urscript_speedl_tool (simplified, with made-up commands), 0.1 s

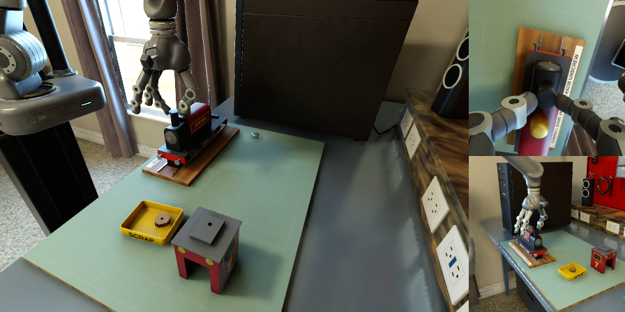R -158 257 618, 0 100 0, -96 0 27, 21, tips 0 -24 175, 30 95 176, 0 20 177, -30 95 176. Base. Camera 456, 1 55 83, 100 -2 0

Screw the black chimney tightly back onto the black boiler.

speedl(in_tool([0.000, 0.000, 0.000, 0.00, 0.00, 0.00]), a=5)
rq_move(245)
set_thumb([0.000, -0.022, 0.012])
set_index([0.000, 0.000, 0.000])
set_middle([0.000, 0.045, 0.016])
set_ring([0.000, 0.000, 0.000])
set_base([0.000, 0.000, 0.00])
